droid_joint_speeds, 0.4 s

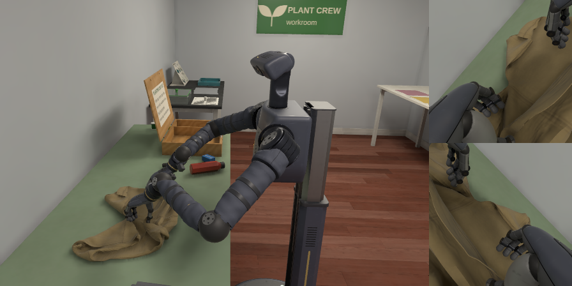R joints 60 39 -83 108 28 -64 65, 541 -97 842, 5 2 -100, 97 23 5, 47, tips 15 16 124, 21 78 125, 4 77 125, -13 77 121, -28 78 110. L joints 47 36 -61 101 34 -62 36, 574 108 847, 5 -2 -100, -92 38 -5, 47, tips 15 -16 124, 21 -78 125, 4 -77 125, -12 -77 121, -28 -78 110. Torso joints 697. Base. Camera 263 1288 1588, 2 -94 -33, -100 -3 2

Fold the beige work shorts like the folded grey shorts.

[0.05, 0.01, 0.02, 0.03, 0.07, -0.06, -0.03, 0.50, 0.000, 0.000, 0.000, 0.000, 0.003, 0.000, 0.000, 0.004, 0.000, 0.000, 0.004, 0.001, 0.000, 0.000, 0.000, 0.04, 0.00, 0.01, 0.01, 0.06, -0.06, -0.02, 0.50, 0.000, 0.000, 0.000, 0.000, 0.000, 0.000, 0.000, -0.002, 0.000, 0.000, -0.002, 0.000, 0.000, -0.002, 0.000, 0.000, 0.000, 0.000, 0.000]
